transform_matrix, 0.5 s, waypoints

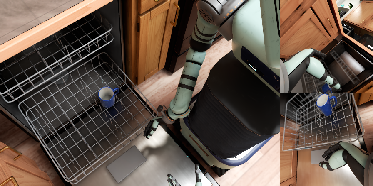R 440 -168 158, 91 29 -30, -8 -58 -81, 13, tips 13 27 105, 18 52 105, 3 52 106. L 477 52 389, -32 -94 10, -95 32 3, 81, tips 13 10 103, 18 -89 104, 3 -89 105. Camera 696 51 1289, -29 -32 -90, -78 62 3
right matrix: 0.411 -0.079 0.908 0.440 -0.758 -0.583 0.292 -0.168 0.507 -0.808 -0.300 0.158; gripper: 0.013; thumb: 0.013 0.027 0.105; index: 0.018 0.052 0.105; middle: 0.003 0.052 0.106
left matrix: 0.063 -0.946 -0.318 0.477 0.082 0.322 -0.943 0.052 0.995 0.034 0.098 0.389; gripper: 0.081; thumb: 0.013 0.010 0.103; index: 0.018 -0.089 0.104; middle: 0.003 -0.089 0.105

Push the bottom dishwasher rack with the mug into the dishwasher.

right matrix: 0.313 -0.425 0.849 0.468 -0.709 -0.699 -0.089 -0.165 0.632 -0.575 -0.521 0.128; index: 0.018 0.052 0.106
left matrix: 0.063 -0.946 -0.318 0.477 0.081 0.322 -0.943 0.052 0.995 0.033 0.097 0.389
